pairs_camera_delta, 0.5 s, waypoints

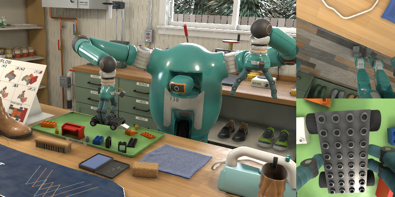R -174 83 1429, -3 96 27, -38 24 -90, 58, tips 0 -38 145, 12 37 146, -12 37 146. L 392 -21 1222, -3 96 26, -99 -7 15, 126, tips 0 75 145, 12 -74 147, -12 -74 147. Base. Camera 541, 4 -96 -26

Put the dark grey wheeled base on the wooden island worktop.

R: position x=+67 y=+7 z=-18 rotation rx=+1.0 ry=-37.9 rz=-10.8 grip=-15 thumb thumb_x=+0 thumb_y=+18 thumb_z=-3 index index_x=+0 index_y=-14 index_z=-2 middle middle_x=+0 middle_y=-14 middle_z=-2 | L: position x=+0 y=-1 z=+0
